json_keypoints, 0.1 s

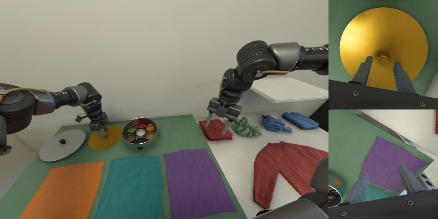R 403 -322 1043, -10 14 -98, -82 -57 0, 61. L 657 223 880, -1 0 -100, 98 -19 -1, 44. Base. Head -14 37. Camera 134 -22 1397, 77 -20 -61, -25 -97 0
{"right": {"points": [415.4, -339.7, 1161.0, 436.9, -299.2, 1042.9, 370.1, -345.4, 1042.9]}, "left": {"points": [657.8, 222.9, 999.7, 688.3, 217.5, 879.5, 625.7, 229.5, 879.9]}, "base": [0.0, 0.0, 0.000], "head": [-0.248, 0.650]}

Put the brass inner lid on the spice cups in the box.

{"right": {"points": [415.5, -339.5, 1161.0, 437.0, -299.1, 1042.9, 370.2, -345.3, 1042.9]}, "left": {"points": [658.0, 222.9, 986.7, 688.6, 217.5, 866.5, 626.0, 229.4, 866.9]}}
